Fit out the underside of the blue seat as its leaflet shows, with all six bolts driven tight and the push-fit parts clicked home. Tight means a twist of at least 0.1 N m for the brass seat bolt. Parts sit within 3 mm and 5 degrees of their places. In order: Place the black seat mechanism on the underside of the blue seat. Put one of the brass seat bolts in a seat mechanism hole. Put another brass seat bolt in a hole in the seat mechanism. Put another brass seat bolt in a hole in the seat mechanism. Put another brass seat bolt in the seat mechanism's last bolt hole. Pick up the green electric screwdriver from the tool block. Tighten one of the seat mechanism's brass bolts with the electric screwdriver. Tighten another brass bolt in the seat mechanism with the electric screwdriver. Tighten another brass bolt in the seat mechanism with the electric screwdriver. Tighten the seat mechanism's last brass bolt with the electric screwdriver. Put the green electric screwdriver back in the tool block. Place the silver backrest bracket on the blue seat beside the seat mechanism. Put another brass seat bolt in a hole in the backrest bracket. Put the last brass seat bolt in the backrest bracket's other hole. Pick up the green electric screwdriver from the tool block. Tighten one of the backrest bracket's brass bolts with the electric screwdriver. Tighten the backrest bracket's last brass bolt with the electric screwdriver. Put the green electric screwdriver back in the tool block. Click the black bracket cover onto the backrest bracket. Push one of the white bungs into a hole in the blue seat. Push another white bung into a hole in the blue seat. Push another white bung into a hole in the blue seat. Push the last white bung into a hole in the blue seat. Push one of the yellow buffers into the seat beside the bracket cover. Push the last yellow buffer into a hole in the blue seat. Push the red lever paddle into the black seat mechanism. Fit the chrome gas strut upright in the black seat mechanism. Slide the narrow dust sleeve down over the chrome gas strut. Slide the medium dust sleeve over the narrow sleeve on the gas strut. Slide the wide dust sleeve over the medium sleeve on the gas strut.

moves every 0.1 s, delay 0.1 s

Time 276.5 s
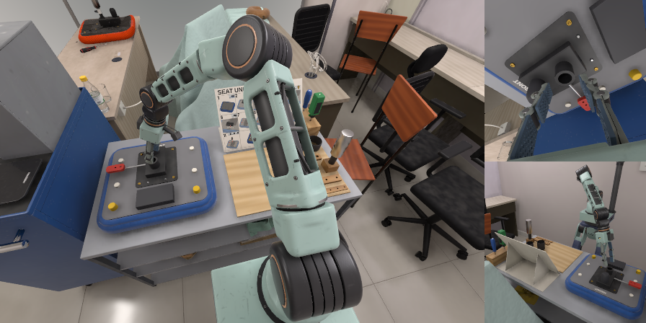C552 R419647374463593506486501401054e512534332

R554493503499512499500
R554493503499512499503
R554493504499513498500
R554493504499512498503
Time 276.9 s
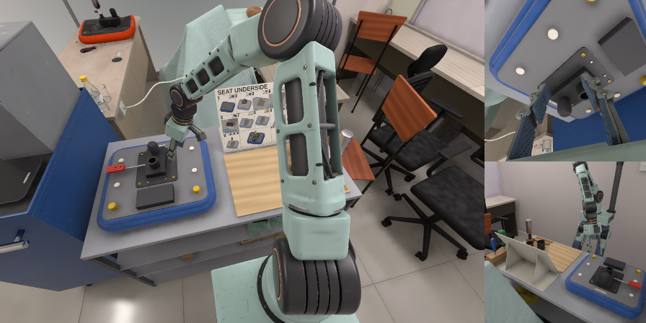C552 R443643375465593512467500406060e525523324

R554493504499512499500
R554493505499512499500
R555493504499513499500
R554493503499513499505
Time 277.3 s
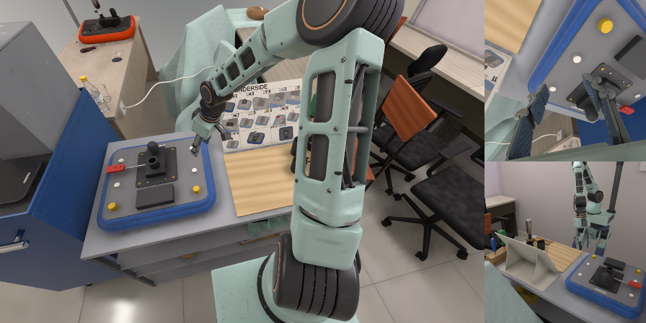C552 R467640377469593518450500413064e535516315

R554493504499512499500
R554493504499512499500
R553493504500512499500
R555493504500513499500
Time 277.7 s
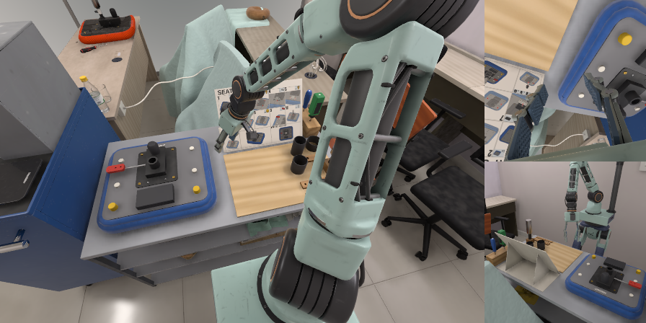C552 R490637379473594522434499425069e544512306

R554493504499513499500e518495483
R554494504499512499500e517497484
R555493504499512499500
R555493504499513499500
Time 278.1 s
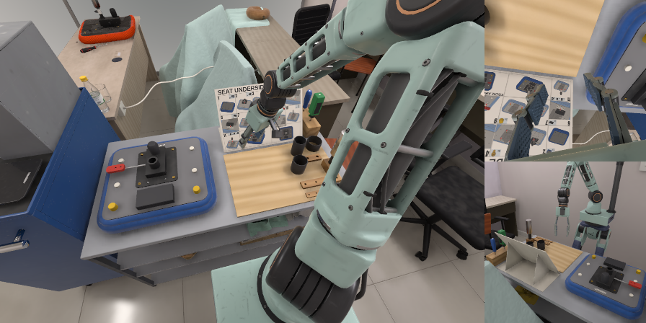C552 R514634380479594526421499438069e551510298

R554493504500513499500
R554494504500513499500
R555494503499512500500
R555494504499512500500
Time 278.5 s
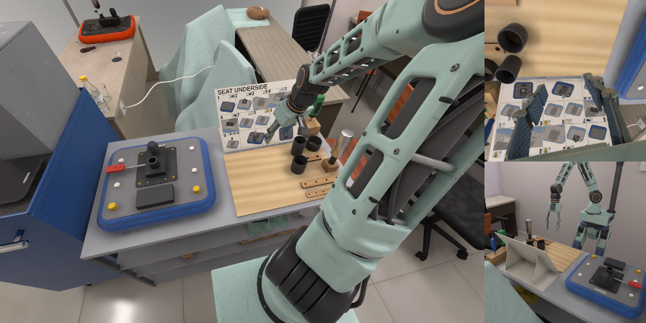C552 R538631382485594529411500454069e556509294

R554494504500513499500
R553493504500513499500
R555494503499513499500
R556495504499513499500
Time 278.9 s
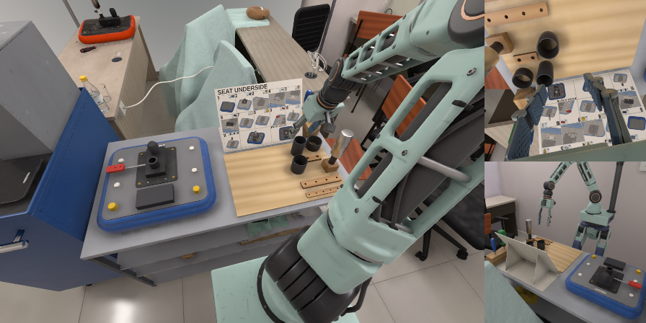C552 R561628384490595531404499472069e561510292

R555495504500512499500e516507499
R555495503500512500500
R553495503500512500500
R548497504500512499500
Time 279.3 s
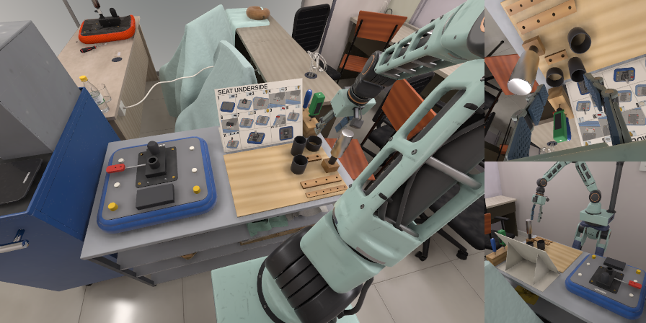C552 R585626386496595531401499490069e568514292

R538499503500510499500
R527501502500506499500
R515502501500504499500
R505501500
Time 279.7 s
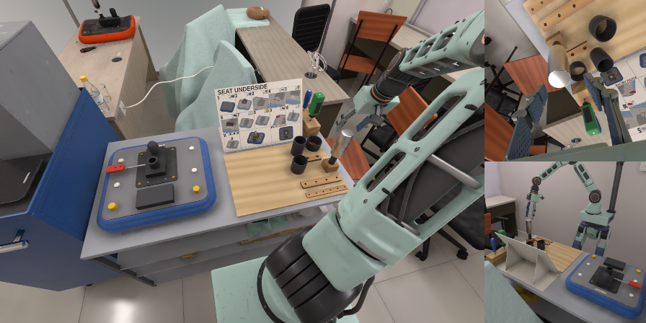C552 R599625387500595531400499502069e571516293

hold
hold
R500510500
R500520500
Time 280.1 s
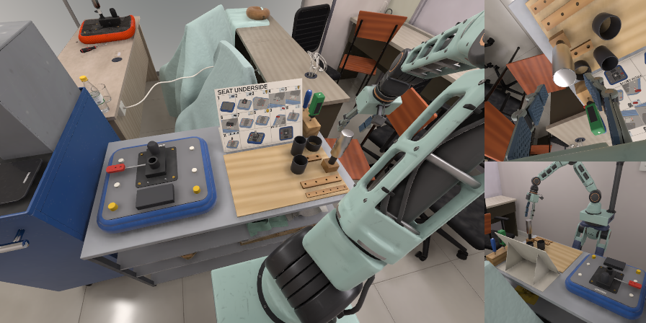C552 R601626387501595531400500503069e571517294

R500524500
R499522500
R499517500
R500512500
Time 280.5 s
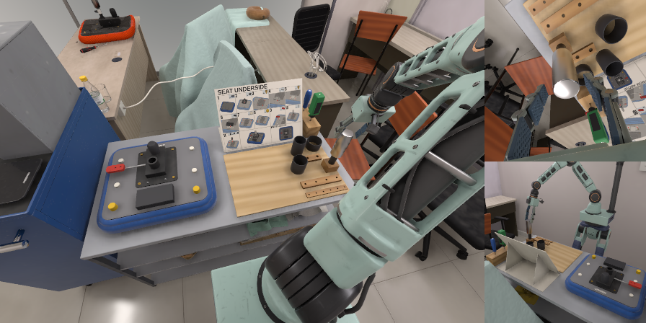C552 R601636387501595531400500503069e574520297

R500506500
hold
hold
R500500500500500500468
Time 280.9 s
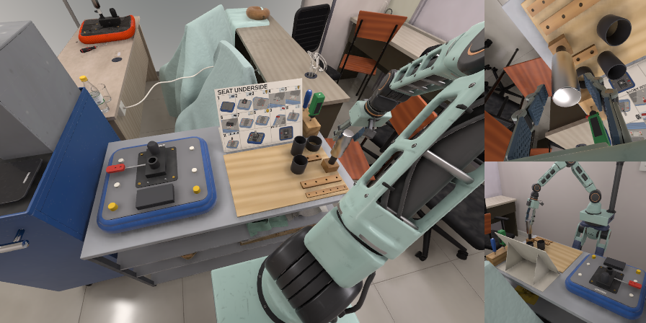C552 R601638387501595531400500503069e574521298

hold
hold
hold
hold
